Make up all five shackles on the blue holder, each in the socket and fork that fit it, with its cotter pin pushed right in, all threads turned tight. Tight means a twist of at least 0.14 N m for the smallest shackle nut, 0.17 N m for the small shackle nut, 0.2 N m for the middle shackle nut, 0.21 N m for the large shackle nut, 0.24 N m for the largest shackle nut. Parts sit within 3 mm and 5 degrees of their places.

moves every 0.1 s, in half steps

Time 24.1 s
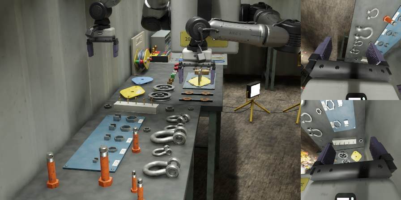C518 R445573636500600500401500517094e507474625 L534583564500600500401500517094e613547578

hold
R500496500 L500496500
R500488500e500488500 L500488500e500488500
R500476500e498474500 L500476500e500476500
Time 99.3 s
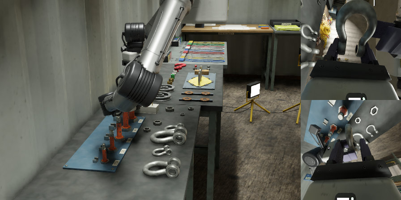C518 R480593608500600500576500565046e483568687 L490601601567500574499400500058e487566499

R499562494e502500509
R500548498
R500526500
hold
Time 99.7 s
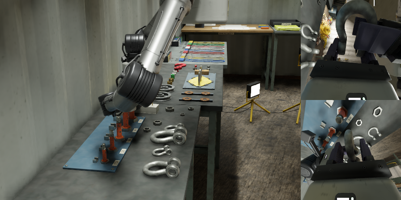C518 R480602607501600500577500564046e485568688 L490601601567500574499400500058e487566499

hold
R500500500500500500460
R500500500500500500460
R500500500500500500460
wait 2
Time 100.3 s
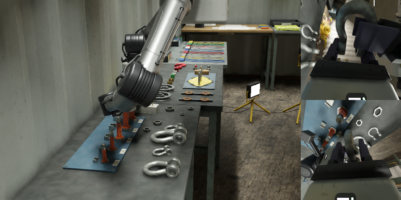C518 R480602607500600500577500564041e485568688 L490601601567500574499400500058e487566499

R500500500500500500463
hold
hold
L500498502
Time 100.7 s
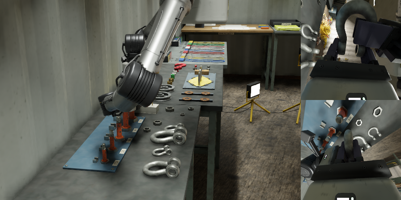C518 R480602607501600500576500564016e485568688 L489601601567500574499400500058e487566499

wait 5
L500500500500500500518
hold
hold
hold
hold
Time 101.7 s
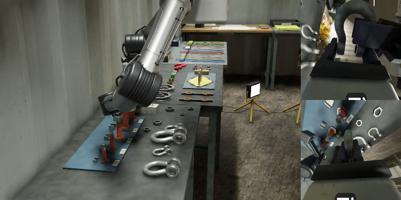C518 R480602607500600500577500564016e485568688 L489601601567500574499400500072e487566499

L500500500
L490500488
L472500468
L456502438489500504500
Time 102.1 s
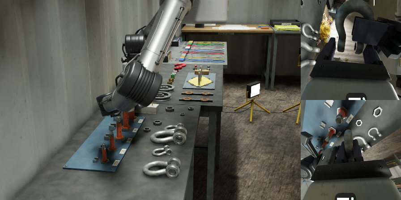C518 R480602607500600500577500564016e485568688 L487601598567500574499400500076e487565497

L453502409469500512500
R491498492498494500500 L464504386447496522500
R477502483498484500500 L477506371425492529500
R452510466500466500500 L487506363411486535500
